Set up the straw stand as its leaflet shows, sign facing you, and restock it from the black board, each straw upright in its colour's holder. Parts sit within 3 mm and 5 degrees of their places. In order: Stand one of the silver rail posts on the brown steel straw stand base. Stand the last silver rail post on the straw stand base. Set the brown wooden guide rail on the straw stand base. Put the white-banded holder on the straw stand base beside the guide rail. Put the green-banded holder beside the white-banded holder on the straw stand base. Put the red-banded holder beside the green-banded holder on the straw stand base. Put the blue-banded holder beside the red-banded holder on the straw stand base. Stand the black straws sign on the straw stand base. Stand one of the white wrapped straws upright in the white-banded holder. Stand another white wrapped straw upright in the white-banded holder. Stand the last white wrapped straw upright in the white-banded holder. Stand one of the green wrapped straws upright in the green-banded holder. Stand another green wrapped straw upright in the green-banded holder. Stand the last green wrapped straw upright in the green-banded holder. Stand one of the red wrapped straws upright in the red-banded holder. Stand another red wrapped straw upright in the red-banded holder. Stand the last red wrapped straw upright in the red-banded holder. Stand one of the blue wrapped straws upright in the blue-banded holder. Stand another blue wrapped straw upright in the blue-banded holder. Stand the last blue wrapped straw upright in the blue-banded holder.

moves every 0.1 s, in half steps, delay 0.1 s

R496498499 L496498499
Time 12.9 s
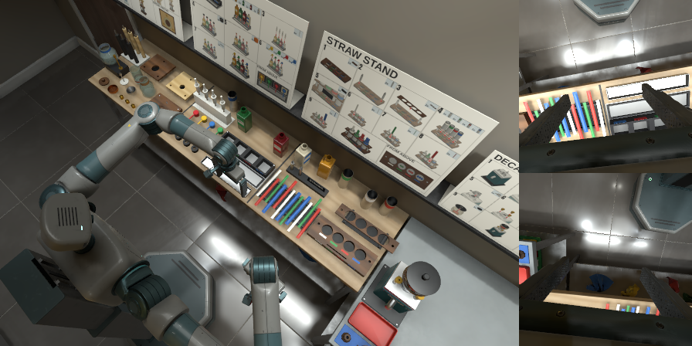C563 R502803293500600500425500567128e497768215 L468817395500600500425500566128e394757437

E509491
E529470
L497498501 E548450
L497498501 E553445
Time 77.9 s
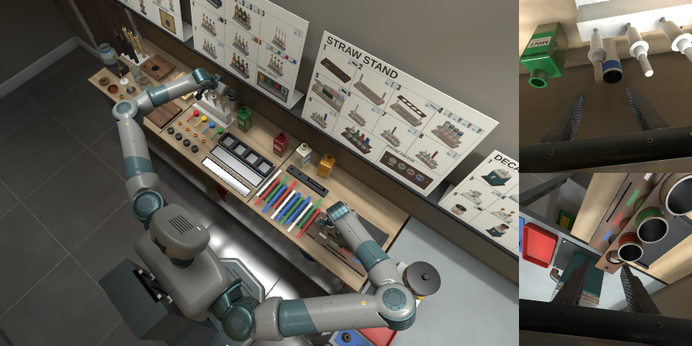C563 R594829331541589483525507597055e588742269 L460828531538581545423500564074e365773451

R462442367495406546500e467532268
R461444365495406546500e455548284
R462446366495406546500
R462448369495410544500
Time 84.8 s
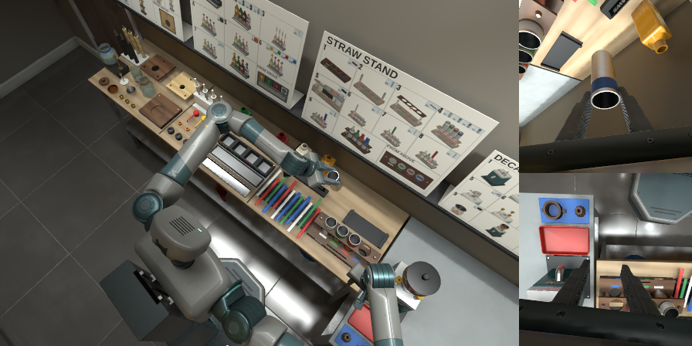C563 R583813290500600500431500573055e575757206 L576807396570570514484497599047e460763441

L605510340499524508500
L604510338499524508500
L602512339497524508500
L596514339496524511500
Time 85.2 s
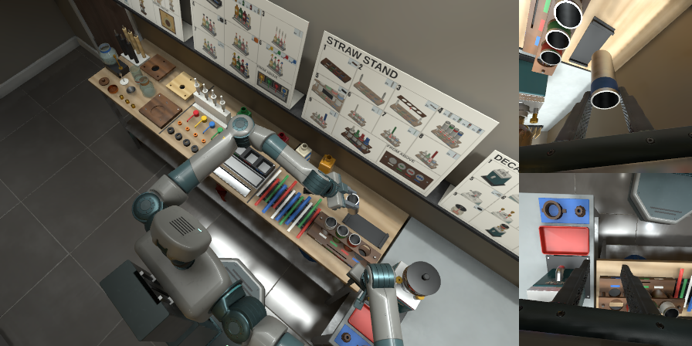C563 R583813290500600500431500573055e575757207 L593809371567574504497497600047e480762425

L589516340496524514500
L570526348498524523500
L545538359500522531500
L520546391502518533500
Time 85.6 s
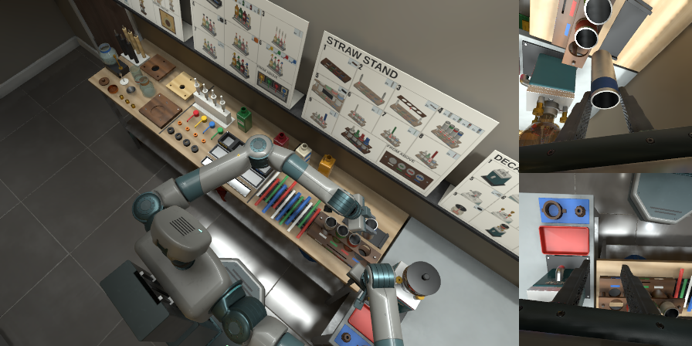C563 R583813290500600500431500573055e575757207 L607813346559581495510499599047e497763403

L503548429502512524500
L494538465502506514500
L492522488
L493508495
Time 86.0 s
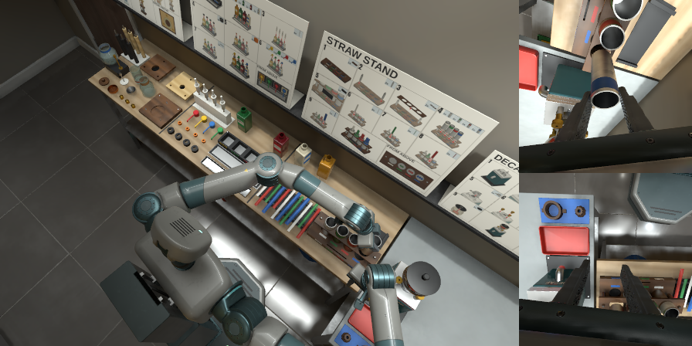C563 R583813290500600500431500572055e575757207 L609820335547588492517500599047e504765386

hold
hold
hold
hold
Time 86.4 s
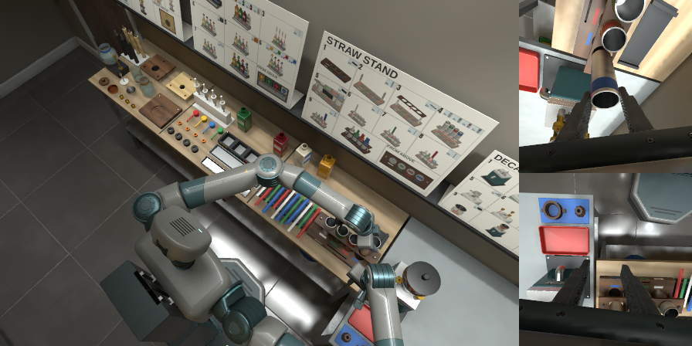C563 R583813290500600500431500573055e575757207 L609821334546588492517500599047e505765385

hold
L497496503500500500500
L495496504
hold
L494496502
hold
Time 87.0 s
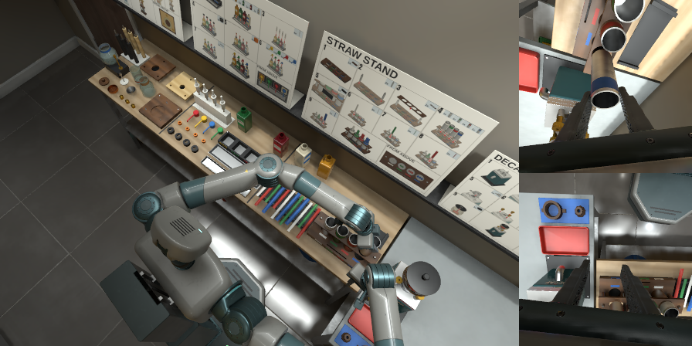C563 R583813290500600500431500573055e575757207 L609821335546588492517500599047e505765385

hold
hold
L494508500
L494520500502502499500
L494534500500504497500
